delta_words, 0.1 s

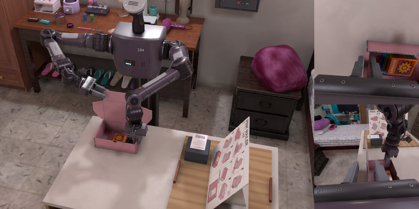R -267 1191 1555, 92 34 -20, -20 -3 -98, 37. L -95 1382 1393, 2 100 7, -98 1 21, 17. Base. Camera 1450, 1 63 78, 100 -1 0

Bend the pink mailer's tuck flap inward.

R near 1 tipaway 0 close 37 L down 1 tipaway 0 close 17 B500500500
